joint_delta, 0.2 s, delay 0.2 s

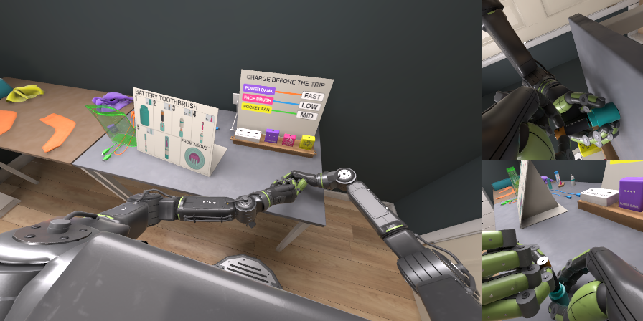R joints 37 31 -50 69 109 -62 -23, 442 -67 20, -54 55 -64, 71 71 2, 18, tips 16 29 124, 24 61 126, 7 62 126, -10 43 56, -22 42 51. L joints 29 25 -76 108 -35 -34 -3, 450 -65 80, 95 -9 -30, 7 99 -8, 3, tips 17 -33 107, 18 -58 108, 6 -44 68, -10 -41 60, -22 -40 55. Torso joints 457. Base. Camera 94 20 619, 59 17 -79, 27 -96 0

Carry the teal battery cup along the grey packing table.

R499499499497498501499485t501517495i498491497m499490496r500499500l501499501 L496497501495495503502497t500497498i501504498m500500500r500500500l500500500 B500500500
